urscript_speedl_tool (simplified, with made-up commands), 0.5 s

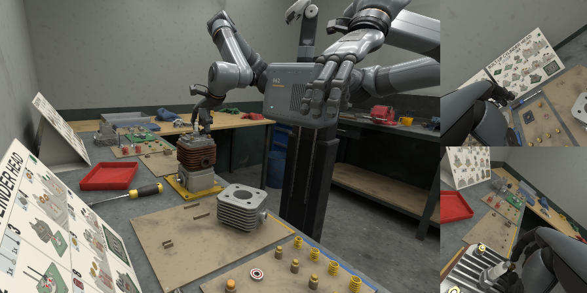R -56 201 805, -1 100 2, -45 -2 89, 7, tips 17 30 107, 25 63 109, 6 44 74, -13 41 66. L 201 53 443, 0 100 0, 77 0 64, 96, tips 17 13 122, 29 -106 123, 6 -107 125, -18 -107 121. Base. Camera 379, 1 29 96, 100 -4 0

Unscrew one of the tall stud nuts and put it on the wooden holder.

right: speedl(in_tool([0.000, -0.002, 0.000, 0.00, 0.00, 0.00]), a=5)
right: rq_move(255)
right: set_thumb([-0.001, 0.010, -0.001])
right: set_index([0.000, -0.013, 0.000])
right: set_middle([0.000, 0.000, 0.000])
right: set_ring([0.000, 0.000, 0.000])
left: speedl(in_tool([0.000, 0.000, 0.000, 0.00, 0.00, 0.00]), a=5)
left: rq_move(0)
left: set_thumb([0.000, 0.000, 0.000])
left: set_index([0.000, 0.000, 0.000])
left: set_middle([0.000, 0.000, 0.000])
left: set_ring([0.000, 0.000, 0.000])
set_base([0.000, 0.000, 0.000])
